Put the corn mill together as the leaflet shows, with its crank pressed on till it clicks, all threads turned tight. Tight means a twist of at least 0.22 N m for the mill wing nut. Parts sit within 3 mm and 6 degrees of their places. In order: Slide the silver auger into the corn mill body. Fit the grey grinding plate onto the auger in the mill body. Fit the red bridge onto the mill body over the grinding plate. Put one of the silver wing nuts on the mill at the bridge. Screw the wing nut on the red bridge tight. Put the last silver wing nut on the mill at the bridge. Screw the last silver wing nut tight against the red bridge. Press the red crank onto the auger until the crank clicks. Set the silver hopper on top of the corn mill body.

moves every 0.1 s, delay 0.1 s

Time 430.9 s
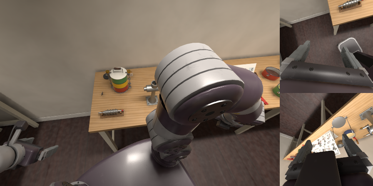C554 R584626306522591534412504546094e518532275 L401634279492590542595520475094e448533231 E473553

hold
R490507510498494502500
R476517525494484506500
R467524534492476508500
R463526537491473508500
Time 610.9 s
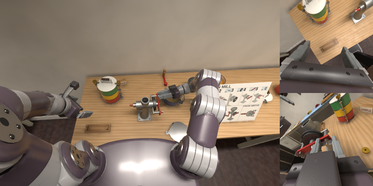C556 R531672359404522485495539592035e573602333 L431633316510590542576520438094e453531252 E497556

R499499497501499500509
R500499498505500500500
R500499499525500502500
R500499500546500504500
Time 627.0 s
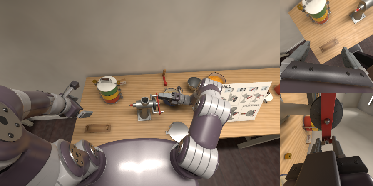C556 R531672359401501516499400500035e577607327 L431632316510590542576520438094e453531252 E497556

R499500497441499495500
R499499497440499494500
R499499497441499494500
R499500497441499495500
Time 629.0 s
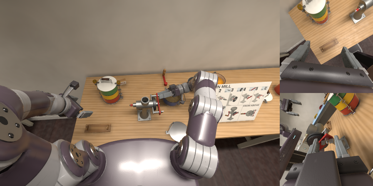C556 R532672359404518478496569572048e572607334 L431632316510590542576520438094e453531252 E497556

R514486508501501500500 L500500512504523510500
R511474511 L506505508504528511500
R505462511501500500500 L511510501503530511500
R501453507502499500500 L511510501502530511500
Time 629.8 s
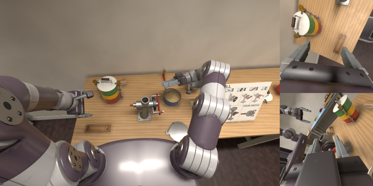C556 R536647364403519485502567574048e574587330 L436638322516591539508539408094e449533259 E497556

R505487500490528502500 L508506507505529511500e494500514
R505491500489529501500 L507506507505529511500e495502513
R506493499488530499500 L506506507505530511460e497503511
R507495497488530497500 L506506507506530511500e497503511
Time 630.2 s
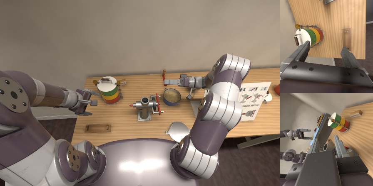C556 R538642365404516522526577559048e577574321 L439641326518591538462542418094e446534265 E497556

R509496495488528494500 L506506506506529511500e497503511
R510498493487528492500 L506506507506530512500e498503511
R512500492487527490500 L506506507506530512500e498504511
R513501490487526488500 L506506507506529511500e498504511
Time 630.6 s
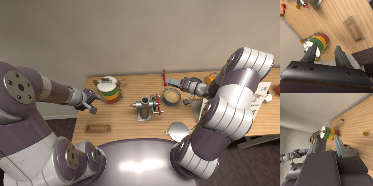C556 R543640363427533560554581521048e572555307 L442645330519591537420537452054e445536271 E497556

R514501488487526487500 L506506507506529511500e499505510
R515502486486526487500 L506506507507529511500e500505509
R516503484485525487500 L506506507507529511500e500504510
R517503483484525487500 L507506507507529511500
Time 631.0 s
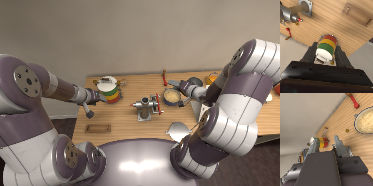C556 R549641358462556573568571482048e560543293 L445647333521591537403524494054e445538276 E497556

R518502482484525489500 L507506507507529511500
R517502480483526494500 L506505506506525510500
R516502480483527498500 L505504505505521509500
R514501481484526502500 L504503504504517507500e500504505
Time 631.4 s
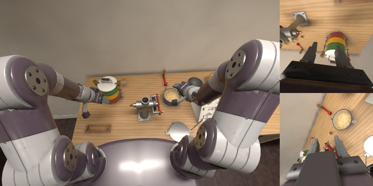C556 R556642351493574567563555446048e552537283 L448650336521591536405510531054e445540278 E497556

R512501482485525505500 L503503503503514506500e500502506
R509500487488521507500 L502501502502508503500
R506500491491517507500 L501500500501503501500
R506499493493514506500
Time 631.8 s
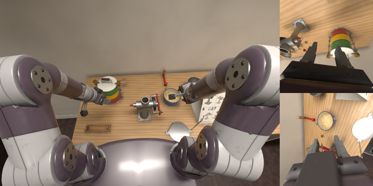C556 R561643342508587549535543417048e548535278 L449652338521591536413500550054e445541280 E497556

R504499495495510504500
R502499498
Re502496508
Re502496507
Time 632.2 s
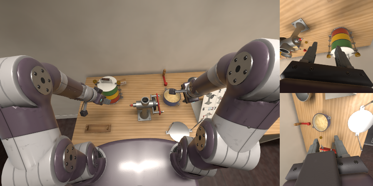C556 R562643340509591541519538410048e549534279 L449651338521591536413500550054e445541279 E497556

hold
hold
hold
hold
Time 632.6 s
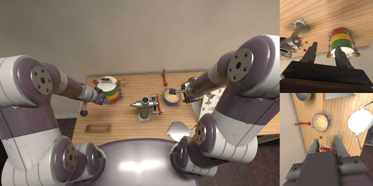C556 R562643340509591541520539410048e549533280 L449651338521591536413500550054e445541279 E497556

hold
L500499499
hold
L500499499
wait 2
B501500498
B504500490
L500499499 B510500477
B516499461
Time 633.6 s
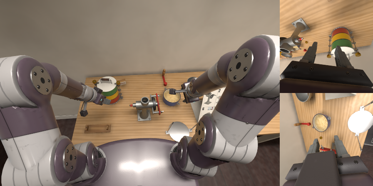C556 R562643341509591541520539410048e549533281 L449651338521591537413500550054e446541280 E497556

B521498448
R501501503 B525498438
B528498432
B530497427
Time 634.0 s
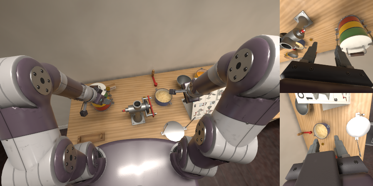C556 R562643341509591541520539410048e549533280 L449651338521591537413500550054e446541280 E497556

B530497426
B529497428
B527498435
B523498444
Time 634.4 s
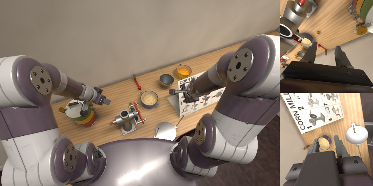C556 R562643340509591541520539410048e549533280 L449651337521591536413500550054e446541279 E497556

B518499456
B512499471
B506500485
hold
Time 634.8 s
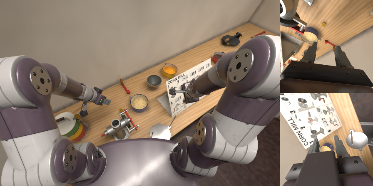C557 R562644340509591541520538410048e549533279 L449651337521591536413500550054e445541278 E497556

hold
hold
hold
hold
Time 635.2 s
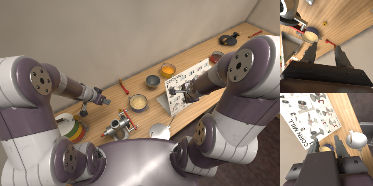C556 R562643341509591541520539410048e549533280 L449651338521591537413500550054e446541280 E497556

hold
hold
hold
L507514515498503499500
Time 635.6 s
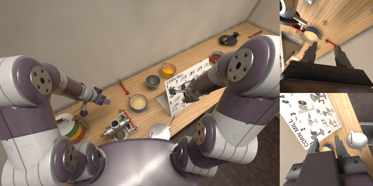C556 R562643340509591541520539410048e549533280 L449651337521591536413500550054e445541279 E497556

L514528532495506499500
L518535540495506499500
L518535542497505500500
L517534541499505500500
